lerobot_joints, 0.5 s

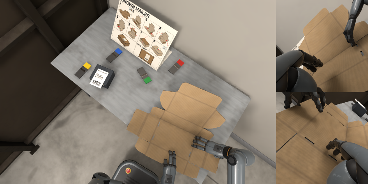R joints 26 39 -20 95 76 -89 -61, 541 -210 816, 0 -8 -100, -3 100 -8, 96, tips 17 -37 107, 32 130 106, 6 131 108, -21 131 104. L joints 6 8 -77 99 -63 -100 90, 379 -47 822, 50 19 -84, -80 -28 -54, 96, tips 17 13 121, 29 -107 123, 6 -107 124, -13 -40 67. Torso joints 629. Base. Camera 360 163 1827, 28 14 -95, 49 -87 1
{"right_j1.pos": 25.5, "right_j2.pos": 39.4, "right_j3.pos": -19.5, "right_j4.pos": 95.4, "right_j5.pos": 75.8, "right_j6.pos": -89.5, "right_j7.pos": -61.1, "right_grip.pos": 100, "right_thumb_x.pos": 17.0, "right_thumb_y.pos": -36.5, "right_thumb_z.pos": 106.8, "right_index_x.pos": 31.8, "right_index_y.pos": 129.7, "right_index_z.pos": 105.9, "right_middle_x.pos": 5.6, "right_middle_y.pos": 130.8, "right_middle_z.pos": 107.6, "right_ring_x.pos": -20.5, "right_ring_y.pos": 130.7, "right_ring_z.pos": 103.7, "left_j1.pos": 5.8, "left_j2.pos": 7.6, "left_j3.pos": -77.4, "left_j4.pos": 99.3, "left_j5.pos": -62.7, "left_j6.pos": -99.8, "left_j7.pos": 89.7, "left_grip.pos": 100, "left_thumb_x.pos": 17.1, "left_thumb_y.pos": 12.8, "left_thumb_z.pos": 121.4, "left_index_x.pos": 29.1, "left_index_y.pos": -106.6, "left_index_z.pos": 123.3, "left_middle_x.pos": 5.6, "left_middle_y.pos": -107.3, "left_middle_z.pos": 124.3, "left_ring_x.pos": -13.1, "left_ring_y.pos": -40.2, "left_ring_z.pos": 67.1, "t1.pos": 628.9, "forward.pos": 0.0, "left.pos": 0.0, "turn_left.pos": 0.0}

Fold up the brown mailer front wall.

{"right_j1.pos": 26.3, "right_j2.pos": 36.9, "right_j3.pos": -22.7, "right_j4.pos": 94.2, "right_j5.pos": 73.6, "right_j6.pos": -87.7, "right_j7.pos": -61.1, "right_grip.pos": 100, "right_thumb_x.pos": 17.5, "right_thumb_y.pos": -36.9, "right_thumb_z.pos": 106.4, "right_index_x.pos": 31.9, "right_index_y.pos": 130.1, "right_index_z.pos": 105.7, "right_middle_x.pos": 5.6, "right_middle_y.pos": 131.1, "right_middle_z.pos": 107.8, "right_ring_x.pos": -20.8, "right_ring_y.pos": 131.0, "right_ring_z.pos": 103.8, "left_j1.pos": 6.4, "left_j2.pos": 7.9, "left_j3.pos": -78.1, "left_j4.pos": 95.0, "left_j5.pos": -64.9, "left_j6.pos": -98.8, "left_j7.pos": 93.9, "left_grip.pos": 100, "left_thumb_x.pos": 17.0, "left_thumb_y.pos": 12.7, "left_thumb_z.pos": 121.3, "left_index_x.pos": 28.9, "left_index_y.pos": -106.7, "left_index_z.pos": 123.3, "left_middle_x.pos": 5.6, "left_middle_y.pos": -107.7, "left_middle_z.pos": 124.3, "left_ring_x.pos": -13.0, "left_ring_y.pos": -40.2, "left_ring_z.pos": 66.9, "t1.pos": 628.8, "forward.pos": 0.0, "left.pos": 0.0, "turn_left.pos": 0.0}
